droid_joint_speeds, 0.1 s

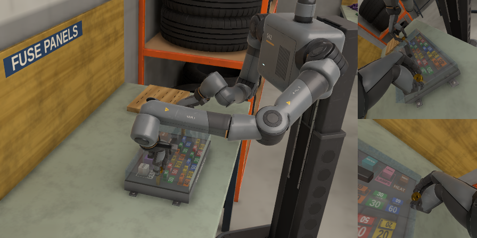R joints -1 15 -46 121 -29 -107 81, 418 -122 100, 1 1 -100, 74 -68 0, 22, tips 18 26 124, 25 65 125, 6 64 125, -14 42 57. L joints 50 35 -39 67 93 -95 -91, 586 158 103, 0 0 -100, 53 85 0, 22, tips 17 -27 123, 25 -64 124, 6 -66 125, -14 -43 56. Torso joints 754. Base. Camera 884 1236 872, -28 -84 -46, -96 29 5

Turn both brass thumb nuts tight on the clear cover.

[0.03, -0.58, 0.19, -0.42, -0.46, -0.42, 0.48, 0.92, -0.002, -0.045, 0.011, 0.000, 0.035, 0.008, 0.000, 0.026, 0.009, 0.000, -0.018, -0.001, 0.68, -0.59, -0.54, -1.15, -0.19, -0.81, -1.92, 0.93, 0.000, 0.000, 0.000, 0.000, 0.000, 0.000, 0.000, 0.000, 0.000, 0.000, 0.000, 0.000, -0.008, 0.000, 0.000, 0.00]
